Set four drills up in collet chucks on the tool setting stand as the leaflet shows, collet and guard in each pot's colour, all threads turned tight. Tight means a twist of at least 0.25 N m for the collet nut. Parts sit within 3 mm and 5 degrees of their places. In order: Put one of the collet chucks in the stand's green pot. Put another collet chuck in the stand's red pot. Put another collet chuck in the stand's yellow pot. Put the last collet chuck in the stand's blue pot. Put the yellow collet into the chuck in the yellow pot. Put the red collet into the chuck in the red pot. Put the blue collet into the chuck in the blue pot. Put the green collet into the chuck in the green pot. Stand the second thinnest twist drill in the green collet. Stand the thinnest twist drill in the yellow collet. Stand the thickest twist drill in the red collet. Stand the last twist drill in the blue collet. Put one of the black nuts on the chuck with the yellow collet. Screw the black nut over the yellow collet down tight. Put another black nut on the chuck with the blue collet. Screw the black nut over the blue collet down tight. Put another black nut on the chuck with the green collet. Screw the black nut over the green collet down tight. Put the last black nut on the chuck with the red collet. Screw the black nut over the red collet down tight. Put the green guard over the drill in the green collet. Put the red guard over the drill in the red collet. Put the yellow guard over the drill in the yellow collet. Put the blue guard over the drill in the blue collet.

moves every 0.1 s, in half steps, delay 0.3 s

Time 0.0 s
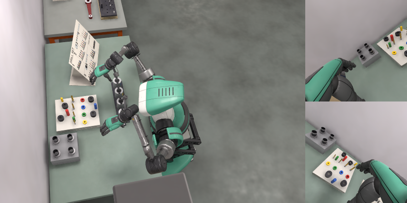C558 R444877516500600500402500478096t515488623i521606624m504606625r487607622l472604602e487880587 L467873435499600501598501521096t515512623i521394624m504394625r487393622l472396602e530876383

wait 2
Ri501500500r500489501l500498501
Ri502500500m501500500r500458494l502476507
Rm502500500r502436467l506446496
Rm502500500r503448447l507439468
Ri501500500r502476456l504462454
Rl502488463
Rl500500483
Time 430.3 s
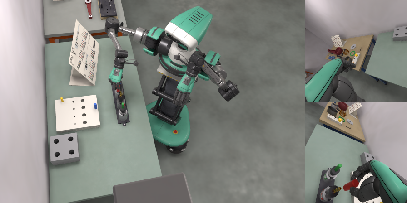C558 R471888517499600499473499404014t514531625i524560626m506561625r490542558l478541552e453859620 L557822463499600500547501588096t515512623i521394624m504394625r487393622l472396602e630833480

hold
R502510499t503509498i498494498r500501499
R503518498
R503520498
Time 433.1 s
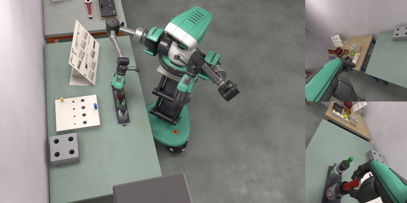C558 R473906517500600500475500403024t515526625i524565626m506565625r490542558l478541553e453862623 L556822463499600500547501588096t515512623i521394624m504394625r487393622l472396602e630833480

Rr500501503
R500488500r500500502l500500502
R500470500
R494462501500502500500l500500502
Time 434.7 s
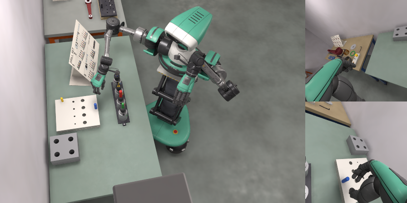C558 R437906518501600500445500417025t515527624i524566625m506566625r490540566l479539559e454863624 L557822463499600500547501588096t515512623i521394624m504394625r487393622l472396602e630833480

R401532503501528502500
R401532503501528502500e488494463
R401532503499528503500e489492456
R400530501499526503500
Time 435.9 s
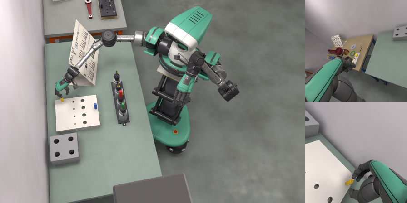C558 R374927519501600500408501461025t515527625i524566626m506567626r490540566l479539560e449864595 L556822463499600500547501588096t515512623i521394624m504394625r487393622l472396602e630833480

R500500500500500500500
hold
hold
R499514498
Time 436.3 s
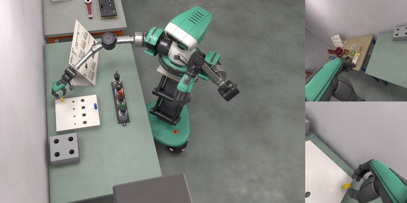C558 R370928519500600500406500465025t515527625i524566626m506567626r490540566l479539560e449865591 L556822463499600500547501588096t515512623i521394624m504394625r487393622l472396602e630833480

R496530497
R497538499
R499536498
R501532502
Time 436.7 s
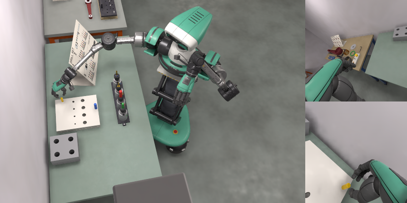C558 R370929519500600500406500465025t515527625i524566626m506567626r490540566l479539560e449865590 L557822463499600500547501588096t515512623i521394624m504394625r487393622l472396602e630833480

R503524501
R500512500
hold
hold
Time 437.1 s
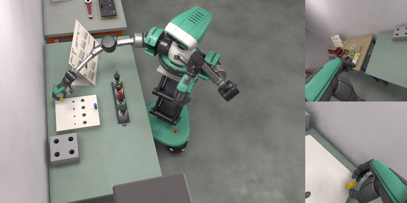C558 R370937519500600500406500465025t515527625i524566626m506567626r490540566l479539560e450869587 L556822463499600500547501588096t515512623i521394624m504394625r487393622l472396602e630833480

Rt500503500i500497500m500496500
Rt500506500i500494500m500494500
Rm500494500
Rt500505500i500494500m500494500
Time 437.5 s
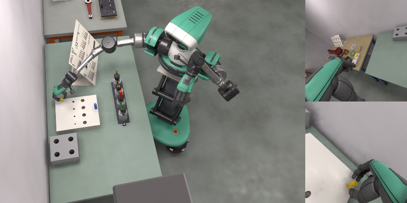C558 R369939519500600500406500465025t515527625i524566626m506567626r490540566l479539560e450869587 L556822463499600500547501588096t515512623i521394624m504394625r487393622l472396602e630833480

Rt500505500i500494500m500494500
Rt500505500i500494500m500494500
Rt500500499i500499499m500494499
Rt500505498i499497498m500498498r500500499
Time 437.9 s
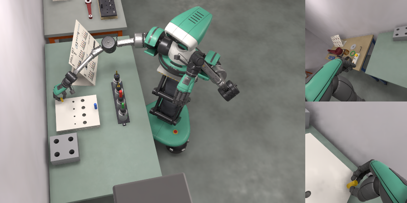C558 R369939519500600500406500465012t515533625i524559626m506559626r490540566l479539560e450869587 L556822463499600500547501588096t515512623i521394624m504394625r487393622l472396602e630833480

Rt501510497i499496499m500497498r500500497l500500498
Rt501508498i499497500m500499499
Rr500500497l501500497
Rt500505499m500498499r500500497
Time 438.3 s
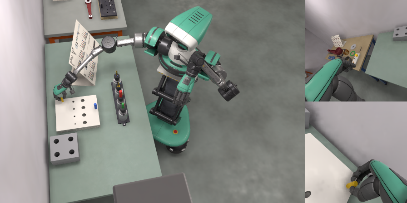C558 R369939519500600500406500465009t515533624i524557625m506556626r490540566l479539560e450869587 L556822463499600500547501588096t515512623i521394624m504394625r487393622l472396602e630833480

Ri499496498l501500498
hold
Rr500501498l500501498
R503498501
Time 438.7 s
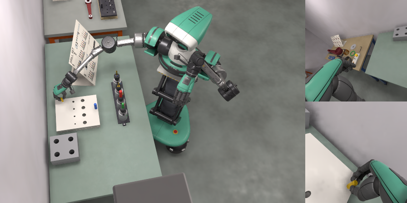C558 R369939519500600500406500465008t515534624i524558626m506557626r490540562l479539556e450869587 L557822463499600500547501588096t515512623i521394624m504394625r487393622l472396602e630833480

R507484501
R515466498500498500500
R539454496500496500500
R566452495500496500500
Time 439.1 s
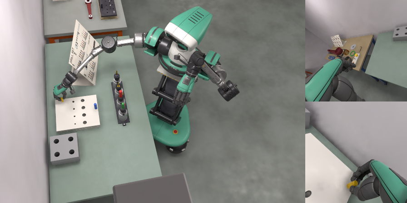C558 R370939519500600500406500465008t515534625i524557625m506556626r490541560l479540554e450869587 L556822463499600500547501588096t515512623i521394624m504394625r487393622l472396602e630833480

R581452493500496500500
R590452493502494499500t500507498r500501499e502476552
R594454491501494497500t500508498m500497499l500500499
R594458491499494498500r500501498
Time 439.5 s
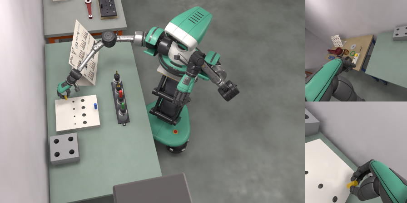C558 R380929518500600500407499463008t515534625i524557625m506556626r490541560l479540554e449865596 L556822463499600500547501588096t515512623i521394624m504394625r487393622l472396602e630833480

R595462493501494497500i499496499l500501498
R594458491501494497500m500497498
R595460490
R595460490502496499500
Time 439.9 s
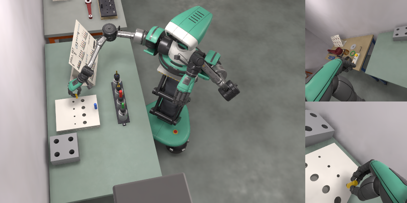C558 R400919516499600499409499459008t515535625i524558626m506557626r490542558l479540553e450861607 L557822463499600500547501588096t515512623i521394624m504394625r487393622l472396602e630833480

R596460492502494499500
R595458490501494497500
R595460490501494497500
R594460491502494499500
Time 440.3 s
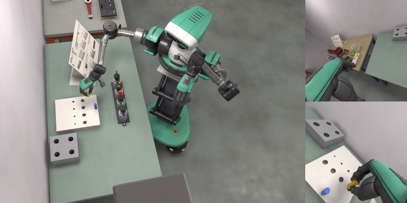C558 R421911514499600500410499456008t515535625i524558626m506557625r490542558l478541552e450860612 L556822463499600500547501588096t515512623i521394624m504394625r487393622l472396602e630833480

R587464492502494499500
R576468492e498480480 Le501500502
R559476494501496497500
R541482495
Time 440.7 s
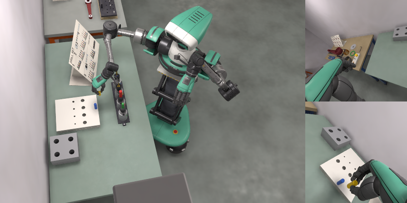C558 R441902513499600499412499452008t515535625i524558626m506557625r490542558l478541552e450859611 L556822463499600500547501588096t515512623i521394624m504394625r487393622l472396602e630833480

R521490497
R506496499t500505499i500496499m500498500l500500501
Rr499500501l500499501
Rt500506498
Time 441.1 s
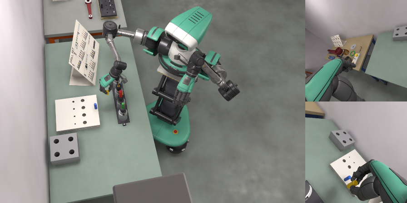C558 R453897512500600500414500450008t515535625i524558626m506557625r490542558l478541552e450856607 L557822463499600500547501588096t515512623i521394624m504394625r487393622l472396602e630833480

Rl501499501 B499500499
B495505493
B487513483
B480522472
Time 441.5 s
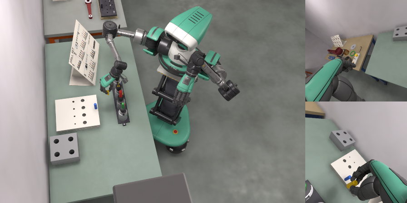C558 R453897512500600500413500450008t515534625i525557626m507557626r490542559l478540553e450855607 L556822463499600500547501588096t515512623i521394624m504394625r487393622l472396602e630833480

B475527464
B472529461
B474527464
B479523471
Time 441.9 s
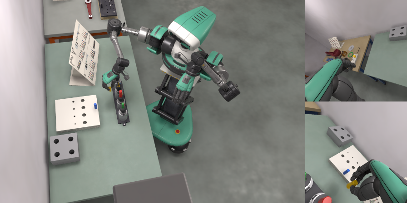C558 R457898522501600500410501455008t515535624i525557626m507557626r490542559l479540554e459855615 L557822467499600500553500585096t515512623i521394624m504394625r487393622l472396602e632833479

B487514481
hold
hold
hold
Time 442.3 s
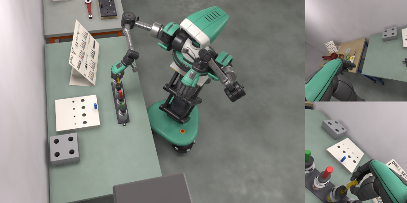C558 R469896538500600500407500464008t515535624i525557626m507557626r490542559l479540554e479855631 L563822473498600500561501580096t515512623i521394624m504394625r487393622l472396602e637833478

hold
Rt501505499r500500501
hold
hold
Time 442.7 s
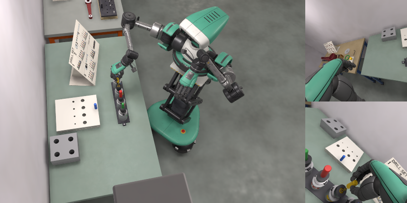C558 R467898538501600500406501465008t515535624i525557626m507557626r490542559l479540554e481855633 L561822473499600500561500579096t515512623i521394624m504394625r487393622l472396602e637833477

hold
hold
hold
R502508503
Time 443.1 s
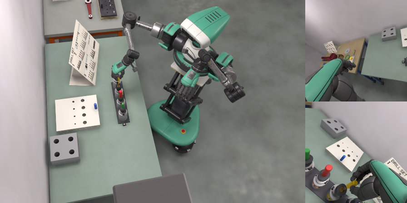C558 R468897538500600500406500465008t515534625i525557626m507557626r490542560l479540554e481855633 L562822473499600500561501579096t515512623i521394624m504394625r487393622l472396602e638833477

R502518508
R501524506
R499524503
R500526500
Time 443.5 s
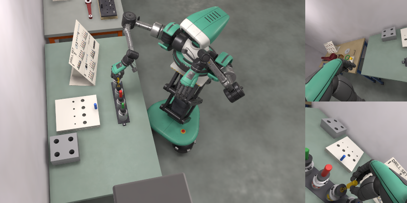C558 R468898539500600500406500465008t515534625i525557626m507557626r490542560l479540554e481856633 L562822473499600500561501579096t515512623i521394624m504394625r487393622l472396602e637833477

R501528502
R501530502
R501530502
R500526500
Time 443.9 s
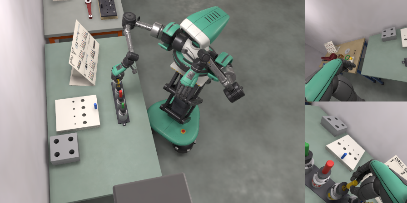C558 R468904539500600500406500465008t515534625i525557626m507557626r490542560l479540554e481857634 L562822473499600500561501579096t515512623i521394624m504394625r487393622l472396602e637833477

R500520500
R500510500
hold
Rt502506498m500497498
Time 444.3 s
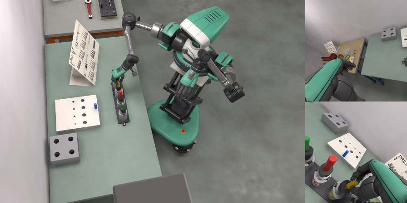C558 R468910539500600500406500465008t515534625i525557626m507557626r490542560l479540554e481859634 L562822473499600500561501579096t515512623i521394624m504394625r487393622l472396602e637833477

Rt502507498r500500499
Rt501506499m500498499
Rt500502500i500499500m500500501r500500499
Rt499499500i500501500m500501501r500500501
Rt499498500i500501500m500502500
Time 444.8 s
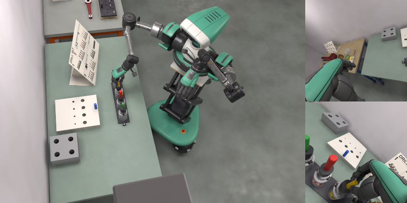C558 R468911539500600500406500465008t516534624i525557626m507556625r490542560l479540554e481859634 L562822473499600500561501579096t515512623i521394624m504394625r487393622l472396602e637833477

Rt500498500i500502500m500502500
Rt500497500i500503500m500503500
Rt500495500i500507500m500507500r500500501l500500501
Rt500494499i499508499m500508499r500499503l500499502
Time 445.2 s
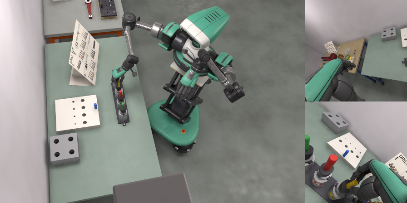C558 R468911539500600500406500465010t515533625i525558626m507557626r490542560l479540554e481859634 L562822473499600500561501579096t515512623i521394624m504394625r487393622l472396602e637833477

Rt500496499r500498503l500498503
Ri499503500r500498503l501499503
R500496500r500500502
R500478500r500500502l501500502
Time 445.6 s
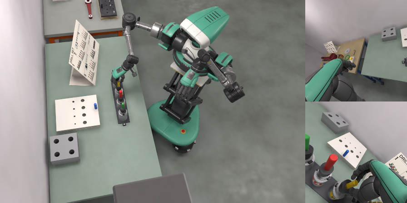C558 R468911539500600500406500465021t515528625i525564626m507564626r490541561l478540555e481859634 L562822473499600500561501579096t515512623i521394624m504394625r487393622l472396602e637833477

R499460498t500498500i500501499m500502500r500500502
R492452493r500500502l500500501
R480458484i500501500l500501501
R459484468
